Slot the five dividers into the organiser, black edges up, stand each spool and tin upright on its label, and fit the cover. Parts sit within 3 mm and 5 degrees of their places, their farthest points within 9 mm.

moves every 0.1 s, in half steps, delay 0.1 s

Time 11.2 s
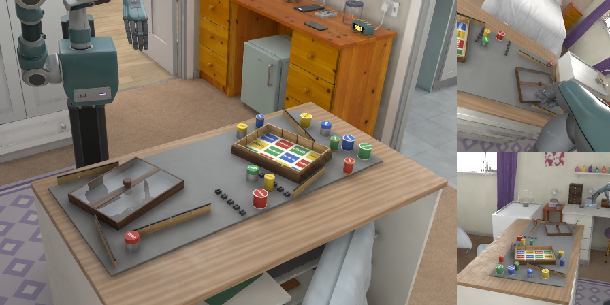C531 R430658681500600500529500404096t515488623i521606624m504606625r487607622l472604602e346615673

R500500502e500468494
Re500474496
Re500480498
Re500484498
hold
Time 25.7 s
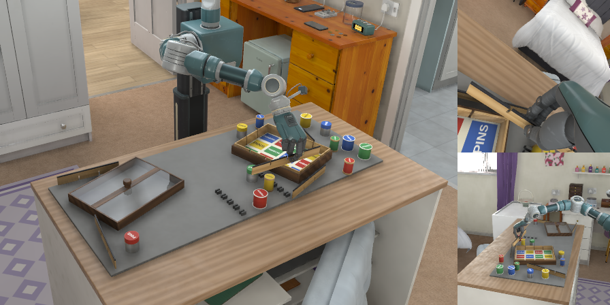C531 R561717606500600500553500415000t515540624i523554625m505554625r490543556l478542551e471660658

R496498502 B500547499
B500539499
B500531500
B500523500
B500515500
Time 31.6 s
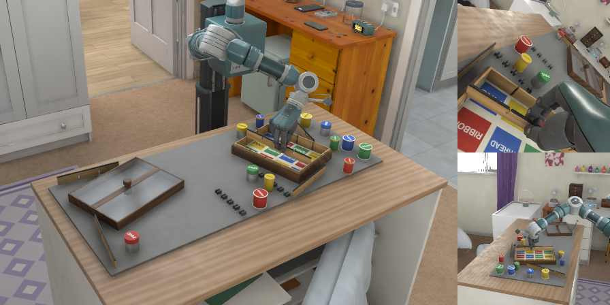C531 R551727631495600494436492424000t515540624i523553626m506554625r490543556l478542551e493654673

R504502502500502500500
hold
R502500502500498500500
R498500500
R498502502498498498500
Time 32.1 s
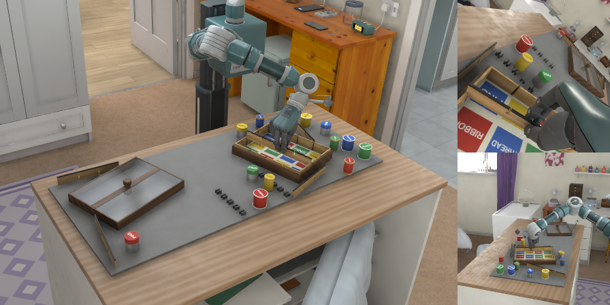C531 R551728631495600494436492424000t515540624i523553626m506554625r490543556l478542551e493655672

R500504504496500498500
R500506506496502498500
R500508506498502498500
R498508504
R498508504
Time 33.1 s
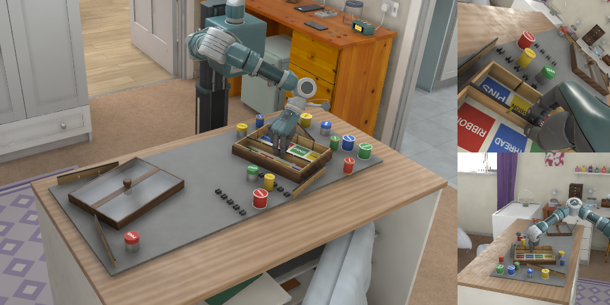C531 R551733632497600492435492424000t515540624i523553626m506554625r490543556l478542551e493657672

R500508504
R500510504
R500508504
R500504502
hold
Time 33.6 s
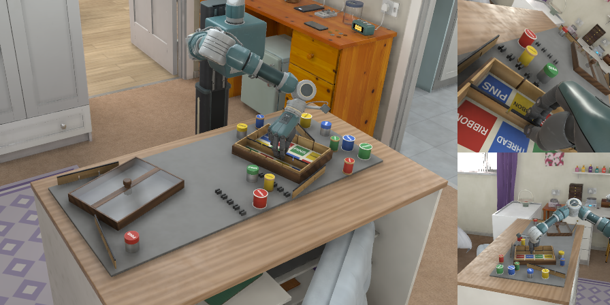C531 R551734632497600492435491424000t515541624i523553626m506554625r490543556l478542551e494657671

hold
Rt502512496i499493497m499494498
R500502504t501505498i500497499m500497499
R500500504t500499500i500501500m500501500
R500498502t500499500
R500486504t500499500i499502500m500502500
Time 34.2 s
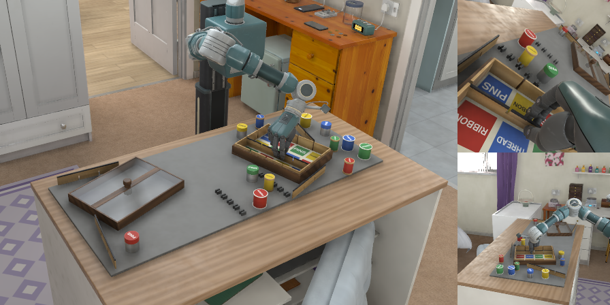C531 R551734632497600492435492424001t515539624i524555626m506555626r490543556l478542551e493657671

R500470504t500498500i500502500m500502500
R500452506t500496500i500505500m500504500
R504442512500504500500t500495500i500506500m500505500r500499502l500500503
R515448540502514498500r500498506l501498505
R530466569504522498500r500499504l500499503e534480517
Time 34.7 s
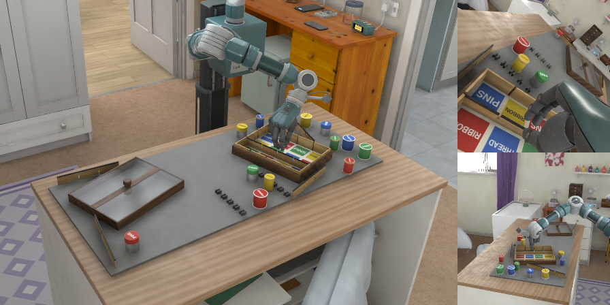C531 R551723635497600493432493427012t515534624i523561626m506561626r490542559l478541554e493652673

R538482591504526498500t500499500r500499506l501498505
R540492597504526498500t500499500r500499505
R538498599504528498500r500498503
R538500599504528498500r500500502l500500501
R538500599504528498500r500500501
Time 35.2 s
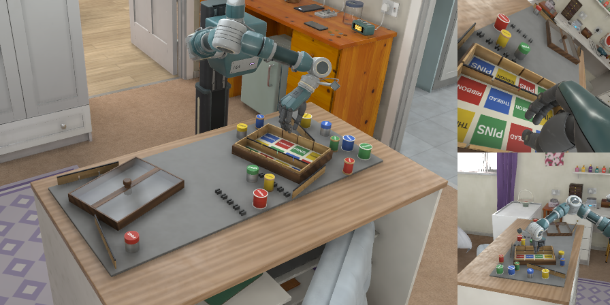C531 R562721659498600496416496446014t515532624i523562626m506561626r490540565l478539559e506650678

R538500595504526498500
R534500585504524498500
R528502573504520496500e538502519
R521504558504516498500
R515504542502512498500
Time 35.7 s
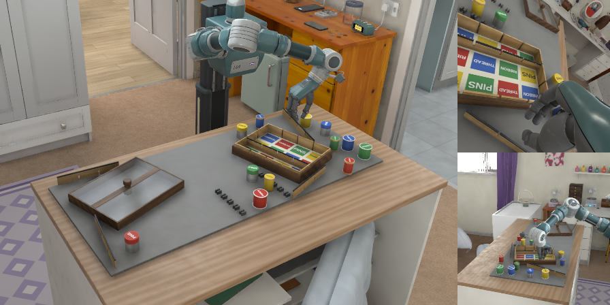C531 R570721680500600500407499463014t515532624i523562626m506561626r490540566l478539559e517651683

R509504524
hold
hold
hold
hold
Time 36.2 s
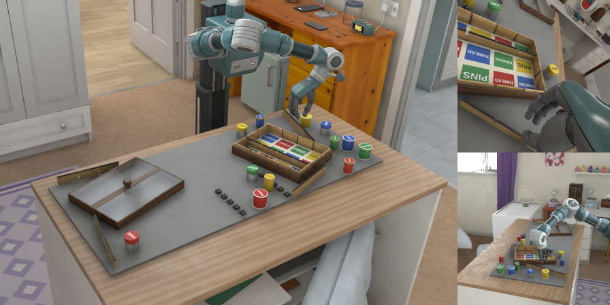C531 R571722683500600500406500466014t515532624i523562626m506561626r490540566l478539559e518652684

R504516504
R506534504
R506546502500502500500
R504548502
R502544504
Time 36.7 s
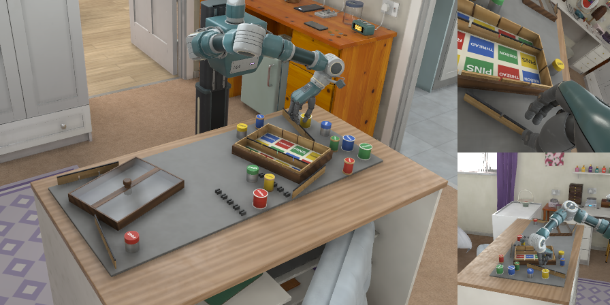C531 R572731683500600500406500467014t515532624i523562626m506561626r490540566l478539559e520657683

R502532504
R500516504
hold
hold
Rt500502500i501496500m500497500
R500500502t500505500i501494500m500495500
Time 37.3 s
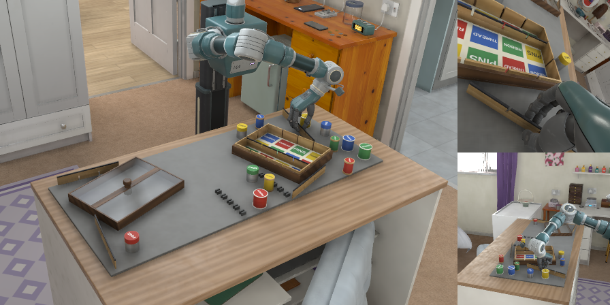C531 R572735683500600500406500467014t515532624i523562626m506561626r490540566l478539559e521659682

Ri500493499m500494499
Rt500504500i500493499m500494499
Rt500504500i500494500m500495500
Rt500502500m500496500
Rt501505498i499498498m500499499
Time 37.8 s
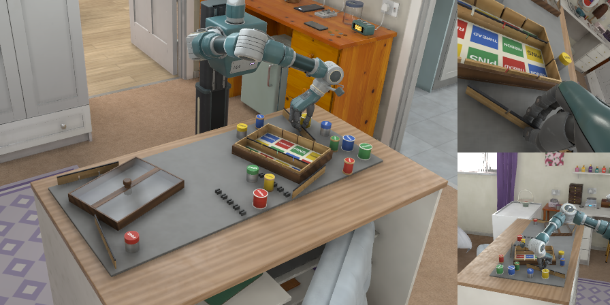C531 R572735683500600500406500467001t515537625i525553626m506553626r490540566l478539559e521659682

R500500502t501512495i498496497m500497497r500500497l501501498
Rt502516494i498495497m500495497
Ri498494497m499494497r500500497l501501497
Ri498492497m499493497r500500497
Rl500500498
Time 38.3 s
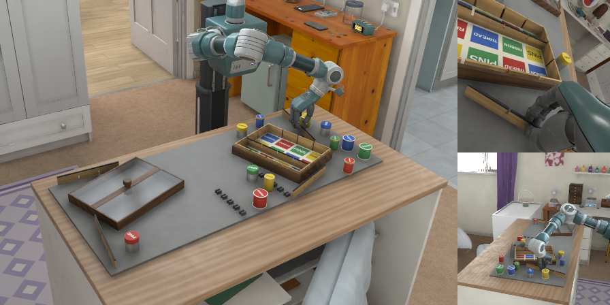C531 R572735683500600500406500467000t515540623i524553625m506553625r490540562l479540556e521659682

Rr500500497l500500498
R500496502
R500484502r500501497l500501498
R500468502
R500452504r500501498l500501498
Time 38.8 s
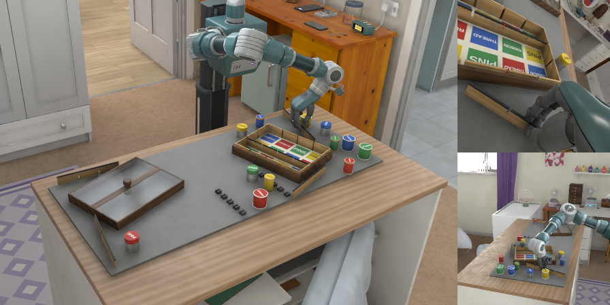C531 R572733683500600500406500467000t515540624i524553625m506553625r490541558l478541553e521657683

R500440502
R496442488500492502500
R491450470500484504500r500501499l500500499
R485466446498474504500
R480480424498470504500e468484491
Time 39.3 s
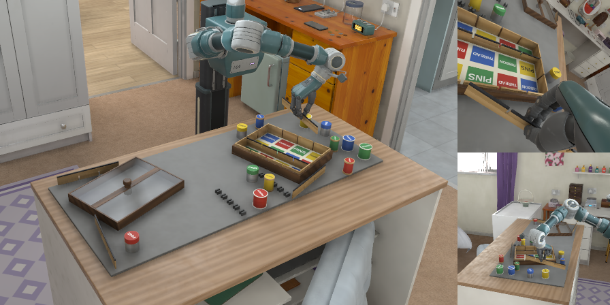C531 R571720678499600500409499459000t515540624i524553625m506553625r490542556l478542551e516651683

R476492415498466506500
R474496413498466506500
R474498415498466506500
R476500419498468506500
R480502428496472504500
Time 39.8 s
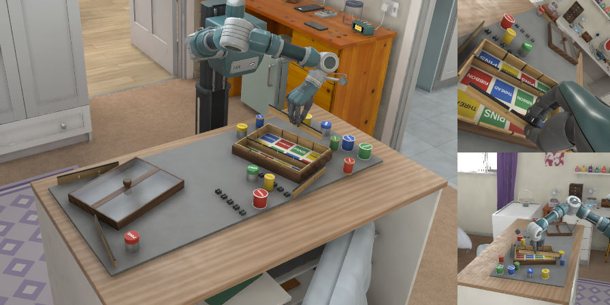C531 R564718655494600498425495434000t515540624i524553625m506553625r490542556l478541551e506650679

R485504442496476502500
R489512466498484502500
R496520488
R500518500
hold
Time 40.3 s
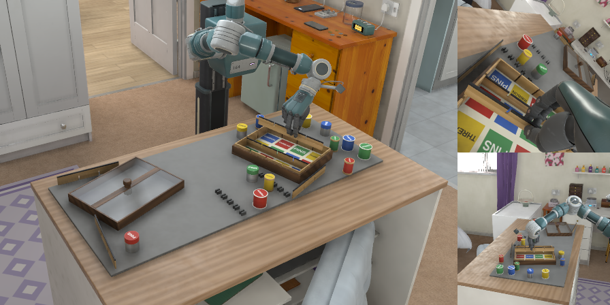C531 R561721644492600496436492424000t515540624i524553625m506553625r490542556l478541551e502652676

Rt501512496r500501499
hold
hold
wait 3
R500500502
R500506502502500502500
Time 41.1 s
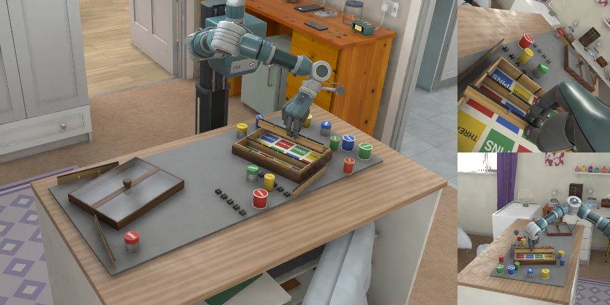C531 R561722644493600496436492424000t515539624i524552625m506553625r490543555l478541551e502652676

R500510502
R500510500502500502500
R498508500
R498508500
R498506500
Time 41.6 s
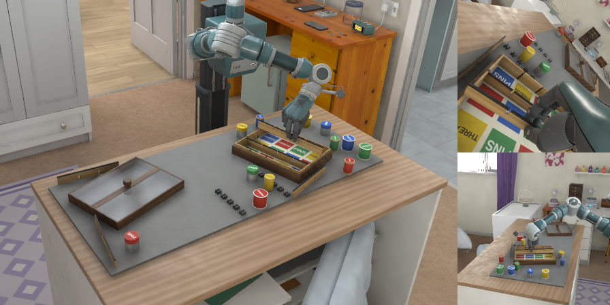C531 R561724643491600498436493424000t515539624i524552625m506553625r490543555l478541551e503653676

R500506502
R502508504
R502508506
R500508504
R500506504498500498500
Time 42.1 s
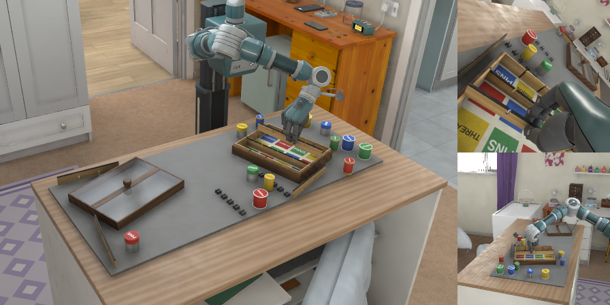C531 R561726643491600498436493424000t515539624i524552625m506553625r490543555l478541551e503654675

R500504502
R502502502500502498500
R504500504500504500500
R502500502500500500500
R498500500500494500500
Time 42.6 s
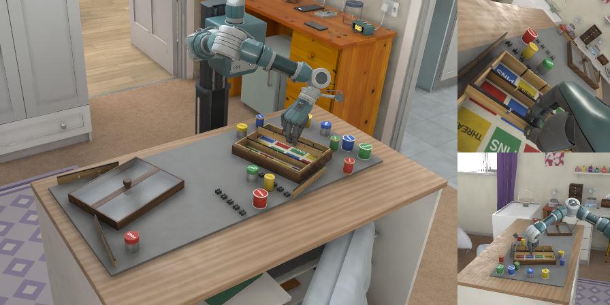C531 R561727643492600497435493425000t515539624i524552625m506553625r490543555l478541551e504655675

R498502502498496500500
R500504504498500498500
R500506504498502498500
R500506504498502498500
R498508504498500498500
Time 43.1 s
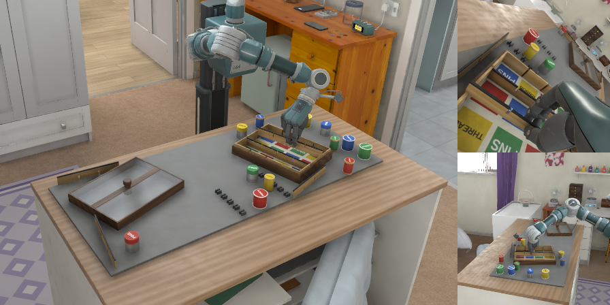C531 R561729643494600496436493424000t515539624i524552625m506553625r490543555l478541551e503655675

R498510506
R498510504
R500510504i498494497m499493495
R500512504
R500498502
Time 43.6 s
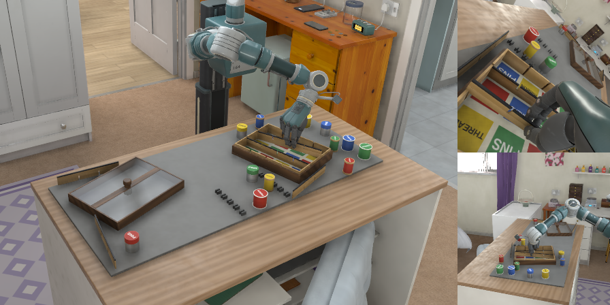C531 R561731643495600495436493424000t515539624i523552625m505553624r490543555l478541551e502656674

R500498502
hold
hold
hold
hold
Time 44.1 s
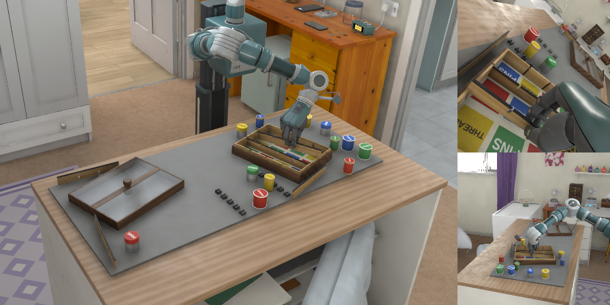C531 R561730643495600495436493424000t514539624i523552625m505553624r490543555l478541551e502656674

R500492504
R500484504
R500478504
R500476504
R500476504
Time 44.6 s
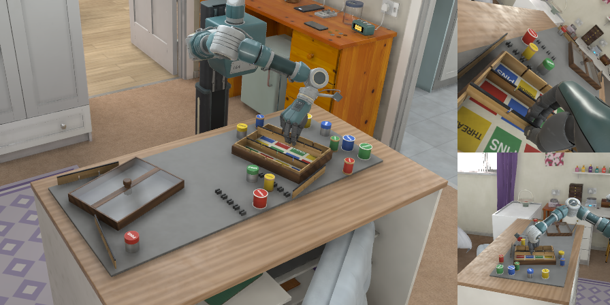C531 R561726643494600496436493424000t514539624i523553625m505553624r490543555l478541551e502654675

R500476502
R500478502
R502478502m500494497
R502478504
R502478504
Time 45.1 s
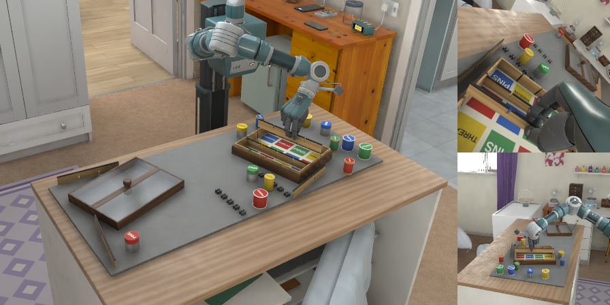C531 R561720643494600495436493424000t514539624i523553625m505553624r490543555l478541551e501652676

R500486504
hold
hold
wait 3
R502502502502500502500
R502504502
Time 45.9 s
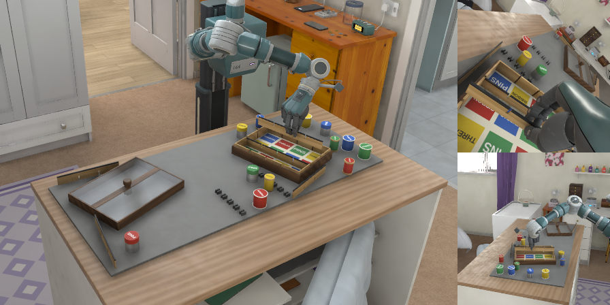C531 R561719643494600496436493424000t514539624i523553625m505553624r490543555l478541551e501651676

R502508504504500502500
R502510504506498502500
R502510504506498502500
R502508504504500502500
R502506504502500502500
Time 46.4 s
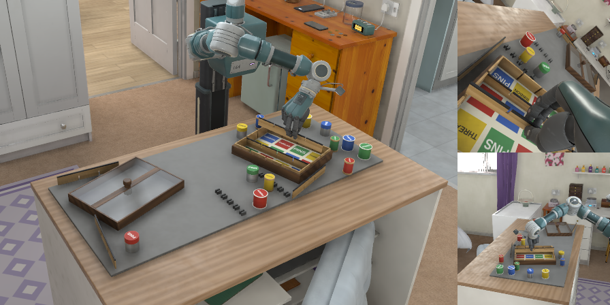C531 R561722644493600500437495423000t514539624i523553625m505553624r490543555l478541551e502653675

R500506502
R498508500
R498508500500500502500
R498506500
R500504500
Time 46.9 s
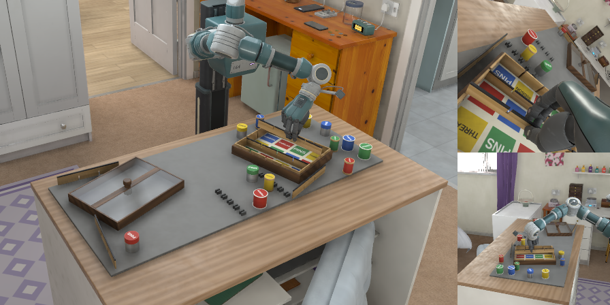C531 R561724643491600501437495423000t514539624i523553625m505553624r490543555l478541551e502654675

R500504500502500500500
R500504502
R502504506500500500500
R504500508
hold
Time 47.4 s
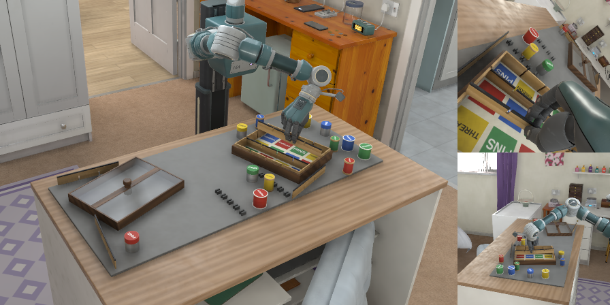C531 R561726643491600502437496423000t514539624i523553625m505553624r490543555l478541551e503655675

R500498502
R496500498
R496502500498500498500
R500504504
R502506506498500498500
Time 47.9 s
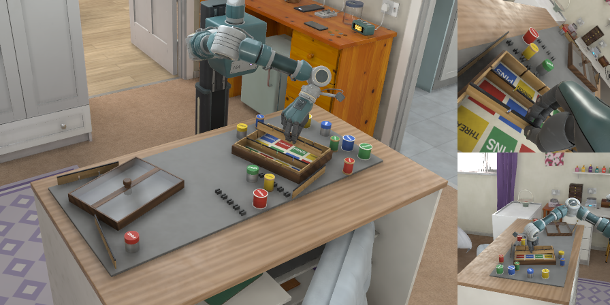C531 R560726643492600501437496423000t514539624i523553625m505553624r490543555l478541551e502655675

R502506506498500498500
R500506504498500498500
R500504502
R502502502500502500500
hold
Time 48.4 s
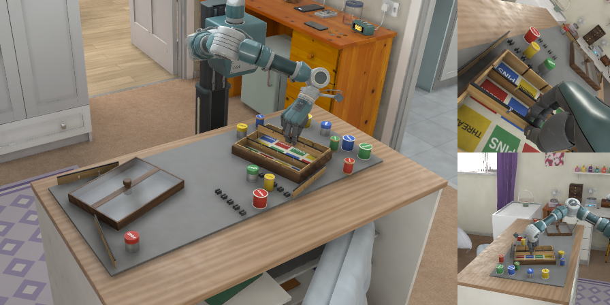C531 R561728643493600500436496423000t514539624i523553625m505553624r490543555l478541551e502656674

R502500502500498500500
R500502500
R500504502498498498500
R500504504496500496500
R500506504
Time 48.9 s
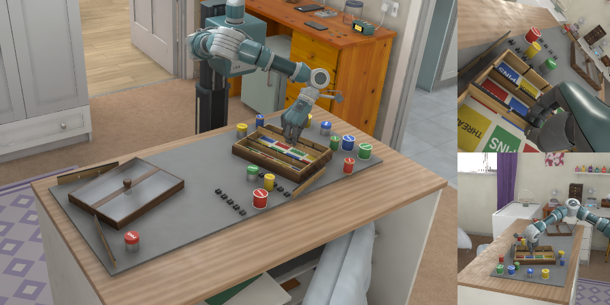C531 R561728643494600499437496422000t514539624i523553625m505553624r490543555l478541551e502656674

R498506504
R498508504
R498508504
R498510504
R498510504t500513496i499493498
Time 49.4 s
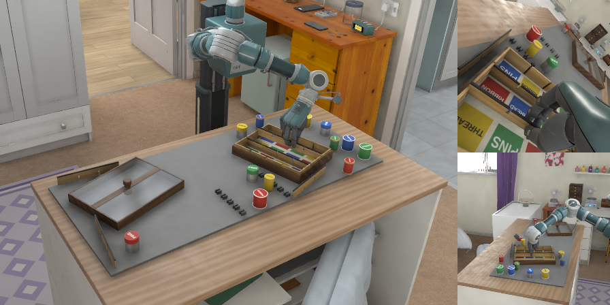C531 R561731643495600498437495423000t514539624i523553625m505553624r490543555l478541551e501657674

R500510504
R500508504
R500508504
R500510504
R500510504
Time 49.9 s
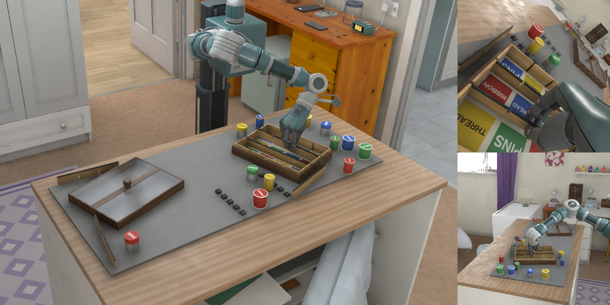C531 R560733643495600499437495423000t514540624i523553625m505553624r490543555l478541551e502658673

R500508502
hold
hold
R500500502
hold
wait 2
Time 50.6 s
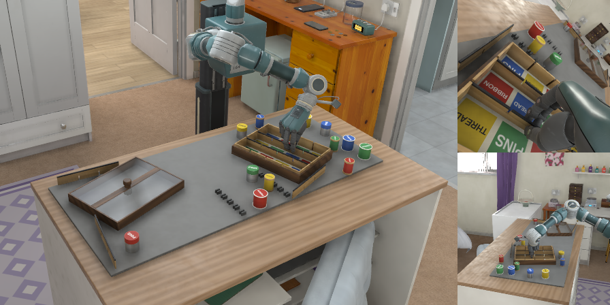C531 R560734643495600499437495423000t514540624i523553625m505553624r490543555l478541551e502658673

R500498504
hold
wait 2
R500500502t501510496i499494497m500495498
R502502502t500504499i500498499m500498499
Rt500499500i500501500m500501500
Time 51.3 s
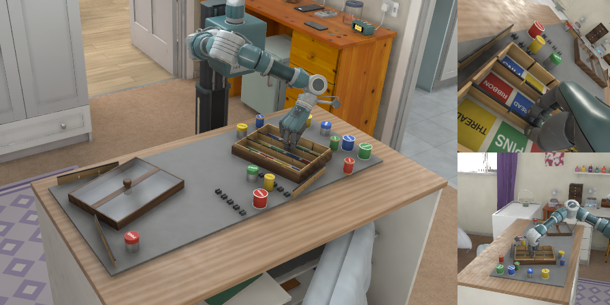C531 R560734643495600499437495423000t514539624i524553625m505553625r490543555l478541551e502658673

R502504504t500499500
Rt500498500i500502500m500502500
Rt500498500i500502500m500502500
Rt500495500i500506500m500505500r500499501l500500501
Ri500506500m500505500r500498504l501499504
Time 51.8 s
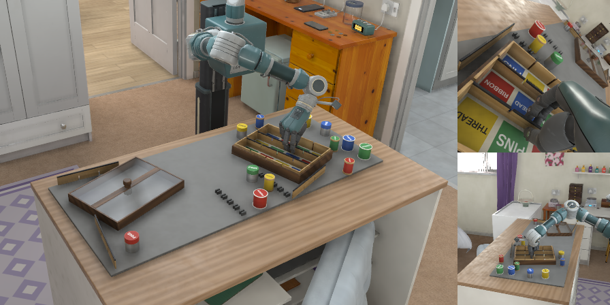C531 R561735643495600499437496423004t514536624i524556625m505556625r490543555l478541551e502659673

Rt501497500r500497505l501499503
Rm501502501r500499506l501498505
R500498502l500500503
R500496502r500500502l500500503
R500494502r500500502l500500502
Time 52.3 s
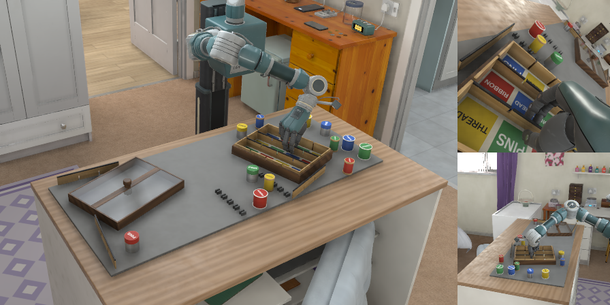C531 R561735643495600499437495423013t515533624i524561625m506561625r490541563l478540557e502659673

R500486504r500500502
R500472504r500500502
R500456504r500500502l501500501
R500444502
R500442502l500499501
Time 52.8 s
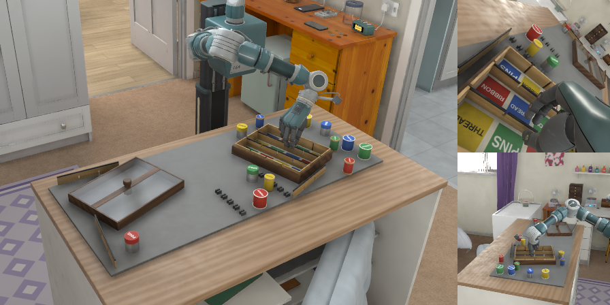C531 R560728643495600498437495423013t515533624i524561625m506561626r490540566l479540559e501655674

R500448502
R500468504
hold
hold
hold
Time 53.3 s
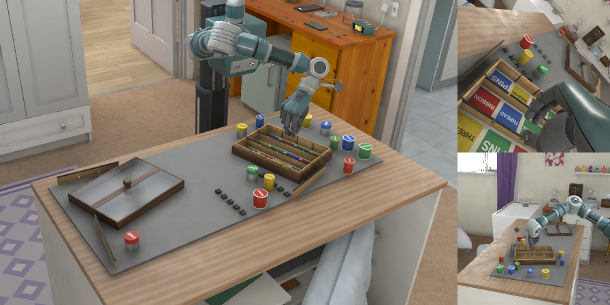C531 R560719643495600499437496423013t515533624i524561625m506561626r490540566l478539560e499652675

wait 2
B499497500
B498492500
B497485500
B496478500
B494472500
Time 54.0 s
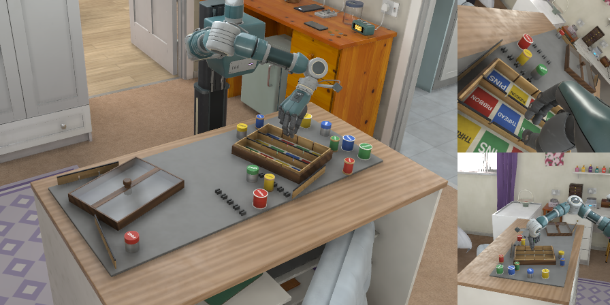C531 R557719642494600498437495423013t515533624i524561625m506561625r490540566l478539560e494652673

B492467500
B491462500
B491457500
B490453500
B489449500
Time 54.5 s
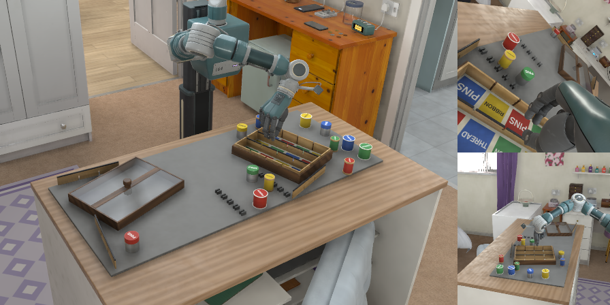C531 R538719635495600498437495423013t515533624i524561625m506561625r490540566l478539560e474652666

B488446500
B487444500
B487443500
B487442500
R494506494500500498500 B487438501
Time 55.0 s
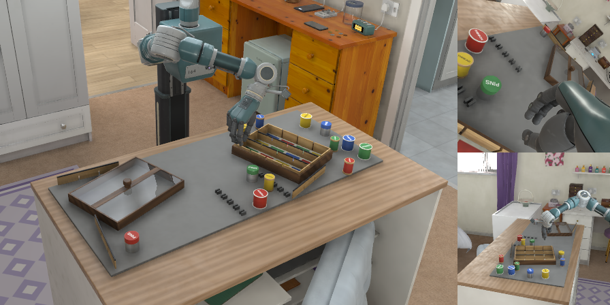C531 R514718628493600498437494423013t515533624i524561625m506561626r490540566l478539560e446652656

B487440501
B488442499
B488446500
B489450501
B489454501
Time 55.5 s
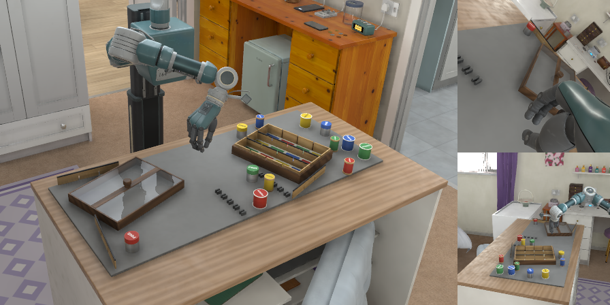C531 R481719614495600498437496423013t515533624i524561625m506561625r490540566l478539560e414652643

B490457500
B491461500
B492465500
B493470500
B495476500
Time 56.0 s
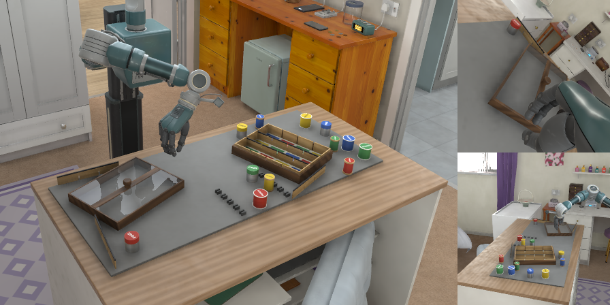C531 R461719606495600498437496423013t515533624i524561625m506561625r490540566l478539560e394652636

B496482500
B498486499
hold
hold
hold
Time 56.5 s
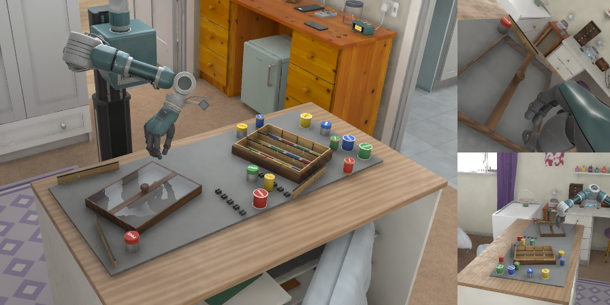C531 R453719603495600499437496423013t515533624i524561625m506561625r490540566l478539560e393652635

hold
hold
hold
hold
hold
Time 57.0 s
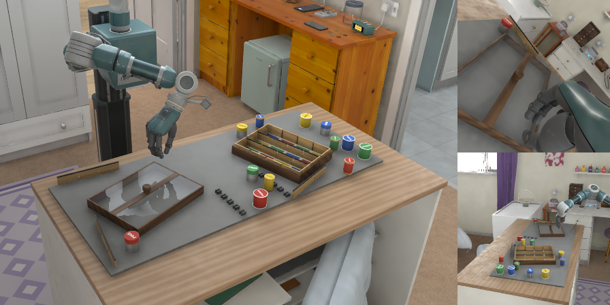C531 R455719604495600498437495423013t515533624i524561625m506561625r490540566l478539560e393652635

hold
R480502500500488500500
R458502499500476500500
R442502497500468498500
R436502497502464498500
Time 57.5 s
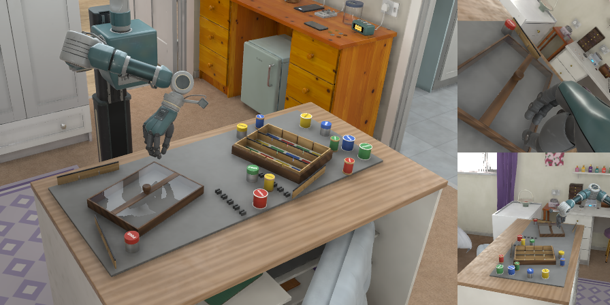C531 R449719604495600498446495416013t515533624i524561625m506561625r490540566l478539560e383650634

R436502497502462498500
R436504499502462498500
R438504499502462500500
R438502499502462500500
R438502499502462500500
